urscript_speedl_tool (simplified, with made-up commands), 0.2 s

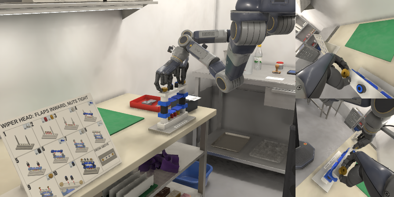R 178 417 1766, 0 100 0, -40 0 -92, 23, tips 15 26 124, 24 65 125, 6 63 125, -10 40 65, -21 39 58. L 76 419 1618, 0 100 0, 88 0 48, 26, tips 15 -23 124, 24 -62 126, 7 -66 125, -10 -40 66, -21 -39 60. Base. Camera 1509, 0 28 96, 100 0 0

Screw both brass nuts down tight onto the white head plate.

right: speedl(in_tool([0.006, 0.002, -0.002, 0.01, 0.01, 1.83]), a=5)
right: rq_move(236)
right: set_thumb([0.004, 0.006, 0.000])
right: set_index([-0.002, -0.007, -0.002])
right: set_middle([0.002, -0.009, -0.003])
right: set_ring([0.000, 0.000, -0.005])
right: set_little([0.000, 0.000, 0.000])
left: speedl(in_tool([0.000, 0.004, -0.001, -0.01, -0.01, 1.85]), a=5)
left: rq_move(235)
left: set_thumb([0.005, -0.044, -0.009])
left: set_index([-0.004, 0.020, -0.009])
left: set_middle([-0.005, 0.018, -0.010])
left: set_ring([0.000, 0.000, -0.012])
left: set_little([0.003, -0.001, -0.012])
set_base([0.000, 0.000, 0.00])
